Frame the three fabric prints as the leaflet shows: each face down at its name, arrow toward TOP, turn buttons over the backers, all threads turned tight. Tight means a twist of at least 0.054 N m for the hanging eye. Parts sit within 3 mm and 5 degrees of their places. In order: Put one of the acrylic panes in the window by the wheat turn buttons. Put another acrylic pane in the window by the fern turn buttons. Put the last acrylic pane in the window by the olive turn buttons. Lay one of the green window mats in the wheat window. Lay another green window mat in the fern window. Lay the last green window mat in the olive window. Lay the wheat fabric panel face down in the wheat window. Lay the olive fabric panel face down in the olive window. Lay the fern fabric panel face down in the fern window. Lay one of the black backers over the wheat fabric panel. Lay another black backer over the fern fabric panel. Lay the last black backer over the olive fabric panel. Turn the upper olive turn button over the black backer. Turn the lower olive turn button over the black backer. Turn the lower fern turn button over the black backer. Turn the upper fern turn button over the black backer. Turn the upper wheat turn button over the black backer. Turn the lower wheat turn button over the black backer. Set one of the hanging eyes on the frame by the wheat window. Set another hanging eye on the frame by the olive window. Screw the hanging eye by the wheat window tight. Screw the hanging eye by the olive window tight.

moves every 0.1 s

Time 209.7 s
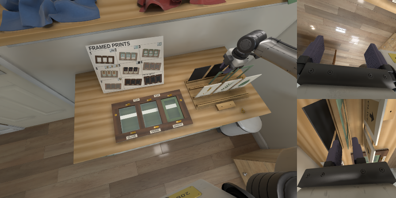C566 R609629352500600500523500403027e644569279 L407559216500600500594500534094e399510134 E480566

R499508500
R500515500
R500518500
R500517500500500500474
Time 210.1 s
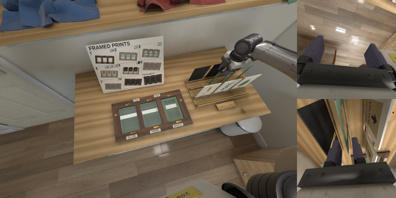C566 R609634352500600500523500403027e643570280 L407559216500600500594500534094e399510134 E480566

R500510500
hold
hold
R500500500
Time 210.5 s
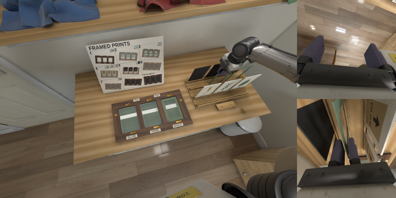C566 R609636352500600500523500403009e643570280 L407559216500600500594500534094e399510134 E480566

hold
R500499500
R500495500
R499489500
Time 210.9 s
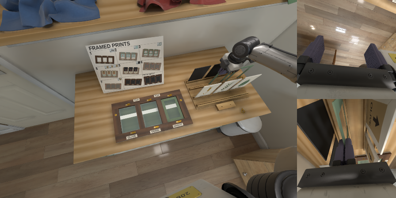C566 R609635352500600500523500403002e643570280 L407559216500600500594500534094e399510134 E480566

R496482499
R490477497
R475480494
R460488491
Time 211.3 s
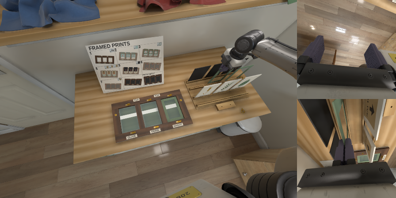C566 R604627351500600500523500403002e643569280 L407560216500600500594500534094e399510134 E480566

R447495488
R441498486
R438500485
R438501485e477503525
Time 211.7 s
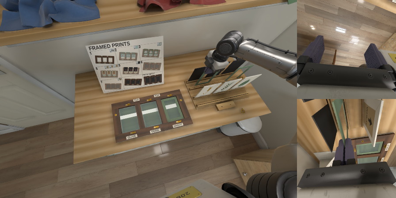C566 R579626345500600500523500403002e637571288 L407559216500600500594500534094e399510134 E480566

R439501484499500500500e473502527
R440501482497500499500
R441503477493500498500
R443505473489500497500
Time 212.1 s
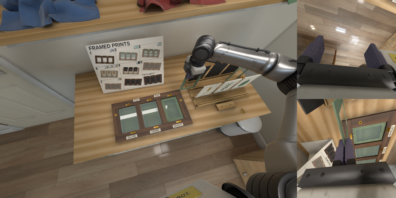C566 R553626337502600495523495403002e624573300 L407559216500600500594500534094e399510134 E480566

R445506469485500496500
R447507466483501495500e452509526
R447507465482501494500e448508524
R447506466482500494500
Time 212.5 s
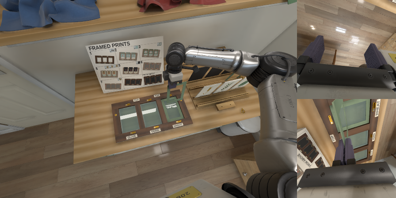C566 R530629323509595472521470407002e603577311 L407560216500600500594500534094e399510134 E480566

R446506466482500495500
R447506465483501495500
R450507467483501495500
R454508470485500495500
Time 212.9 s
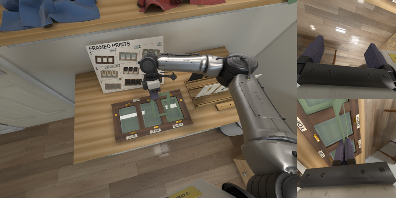C566 R507632308516584448517446418002e579585316 L407560216500600500594500534094e399510134 E480566

R466511478489500496500e462513500
R479514487493501498500
R492513495
R498509499
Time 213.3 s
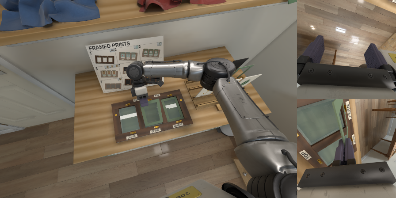C566 R497637302520576438514436425002e567590316 L407559216500600500594500534094e399510134 E480566

R500504500
hold
hold
hold
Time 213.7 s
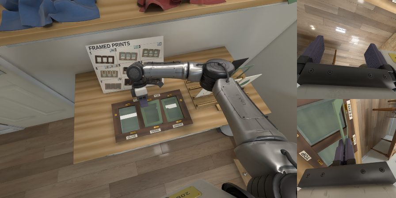C566 R497638302519577439514436424002e567590316 L407559216500600500594500534094e399510134 E480566

R501507501
R501513501
R499510499
R497503499
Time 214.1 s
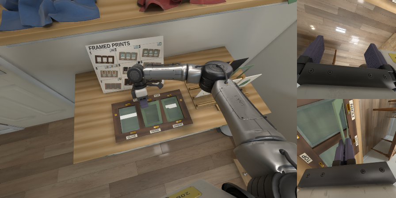C566 R497642302519577439514436425002e567592315 L407559216500600500594500534094e399510134 E480566

R500500500499500503500
R505501501499500506500
R505503501499500505500
R503505500499500502525
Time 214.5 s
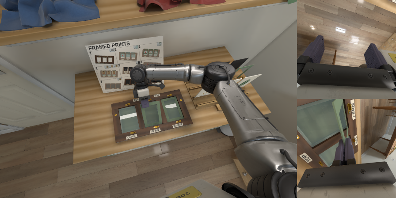C566 R498642302515577438518436425002e570593315 L407559216500600500594500534094e399510134 E480566

R500504499
hold
hold
hold
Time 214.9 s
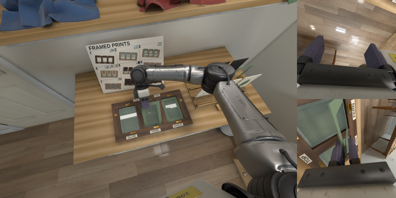C566 R498643302515576437518436426018e570594314 L407559216500600500594500534094e399510134 E480566

hold
hold
hold
R500502502
R498513509
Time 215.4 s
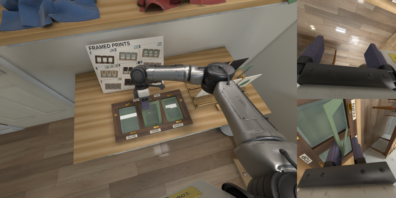C566 R498643302515577437518436426027e570594314 L407559216500600500594500534094e399510134 E480566

R496525515
R496530516
R497530514
R498528510e487508496
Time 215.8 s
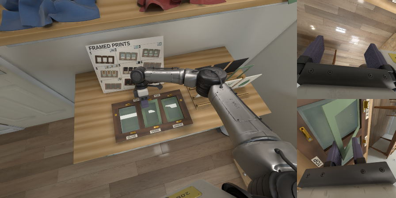C566 R496655308515576437518435426027e565599313 L407559216500600500594500534094e399510134 E480566

R498524508
R498515508
R498506510
R498500511
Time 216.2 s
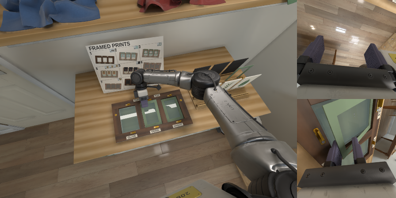C566 R496663312515576437518435426027e560601311 L407560216500600500594500534094e399510134 E480566

R498497510
R498493508
R498489507
R499481503
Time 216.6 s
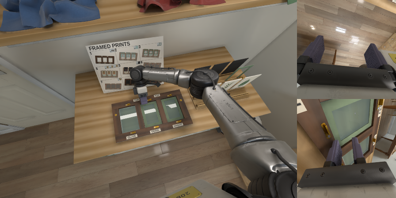C566 R495660316515577437518436426027e559600312 L407560216500600500594500534094e399510134 E480566

R500475497
R502476493
R502482493
R501490495
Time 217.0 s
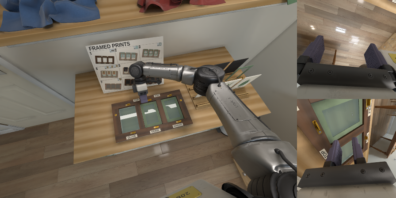C566 R495650314515577438518436425027e562596314 L407560216500600500594500534094e399510134 E480566

hold
hold
hold
R508498502501500500500
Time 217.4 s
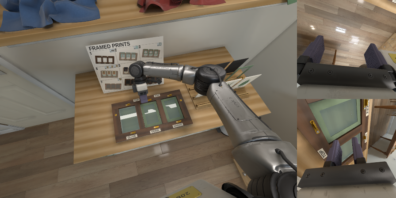C566 R495649313515577437518436425027e563596314 L407560216500600500594500534094e399510134 E480566

R518494506503500500500e519491504
R533489511506500501500e534485505
R545484515507500502500
R553482517508500502500
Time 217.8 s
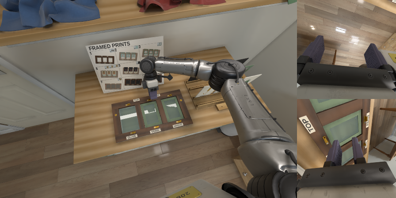C566 R511644318513582445519443420027e577590315 L407559216500600500594500534094e399510134 E480566

R556481518509500502500
R556481519509500502500
R556481519509500502500e551479488
R556481518509500502500e549479485
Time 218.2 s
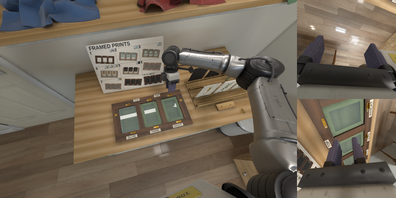C566 R535636327510590457521456413027e600583311 L407560216500600500594500534094e399510134 E480566

R557481518509500502500e547480482
R556483518509499502500
R557485519509499502500
R558491519509500502500
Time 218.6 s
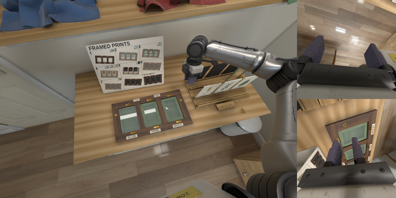C566 R560628335507595469522469408027e620575302 L407559216500600500594500534094e399510134 E480566

R559496519509500502500
R559500519509500502500
R558501519509500502500
R559501520510500502500
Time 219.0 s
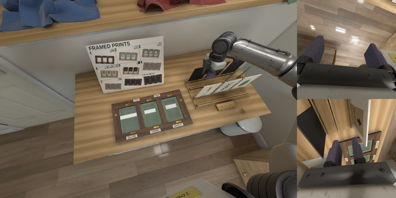C566 R586628343504598483523482404027e635572290 L407559216500600500594500534094e399510134 E480566

R559501520510500502500
R559501519509500502500e519491478
R559500519509500501500
R559500519508501501500
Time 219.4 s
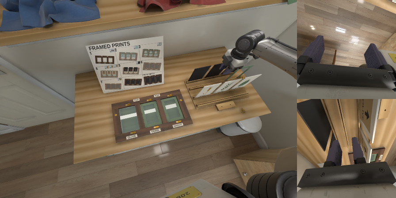C566 R612629351501600496523496403027e643569280 L407560216500600500594500534094e399510134 E480566

R559501518505500501500
R556501518503500501500
R552500516
R539500512
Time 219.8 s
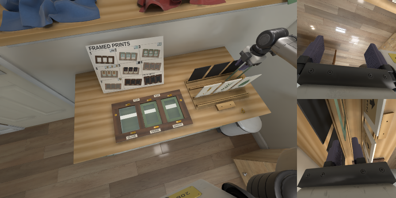C566 R635629358500600500523500403027e645569278 L407560216500600500594500534094e399510134 E480566

R524500508
R510501504
R503501501
hold
hold
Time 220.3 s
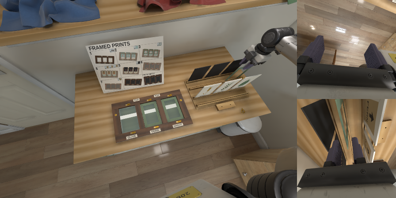C566 R640629360500600500523500403027e644570279 L407560216500600500594500534094e399510134 E480566

R499507501
R499515501
R499518500
R500516500500500500474
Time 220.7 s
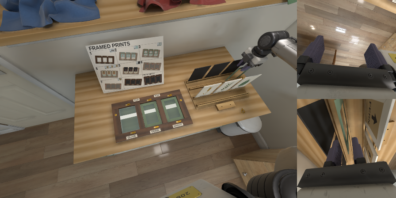C566 R639634360500600500523500403027e643571280 L407560216500600500594500534094e399510134 E480566

R500509500
R500503500
hold
hold
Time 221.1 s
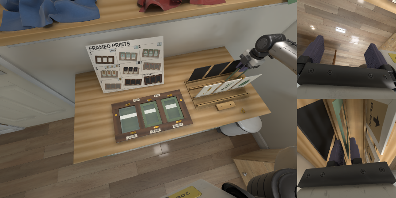C566 R640636360500600500523500403013e643572280 L407560216500600500594500534094e399510134 E480566

hold
hold
hold
R500499501
